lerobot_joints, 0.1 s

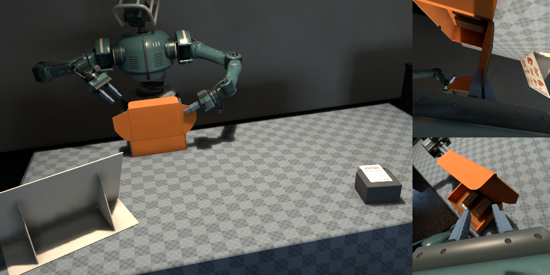R joints 78 68 -67 118 101 -55 -3, 463 -167 262, 37 64 -68, 80 -59 -13, 44. L joints 78 43 -85 66 -29 68 -86, 560 139 197, -3 -92 -40, 100 -2 -2, 2. Torso joints 338. Base. Camera 2188 -45 853, -89 14 -44, 19 98 -6
{"right_j1.pos": 77.5, "right_j2.pos": 68.2, "right_j3.pos": -67.3, "right_j4.pos": 118.4, "right_j5.pos": 100.8, "right_j6.pos": -55.4, "right_j7.pos": -2.9, "right_grip.pos": 40, "left_j1.pos": 78.3, "left_j2.pos": 43.5, "left_j3.pos": -85.1, "left_j4.pos": 66.4, "left_j5.pos": -29.1, "left_j6.pos": 68.1, "left_j7.pos": -86.0, "left_grip.pos": 2, "t1.pos": 338.0, "forward.pos": 0.0, "left.pos": 0.0, "turn_left.pos": 0.0}

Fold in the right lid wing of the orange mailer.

{"right_j1.pos": 73.4, "right_j2.pos": 68.6, "right_j3.pos": -64.7, "right_j4.pos": 110.4, "right_j5.pos": 112.8, "right_j6.pos": -56.5, "right_j7.pos": -24.5, "right_grip.pos": 40, "left_j1.pos": 78.3, "left_j2.pos": 43.4, "left_j3.pos": -85.1, "left_j4.pos": 66.2, "left_j5.pos": -29.1, "left_j6.pos": 68.3, "left_j7.pos": -86.0, "left_grip.pos": 1, "t1.pos": 338.0, "forward.pos": 0.1, "left.pos": 0.0, "turn_left.pos": 0.0}
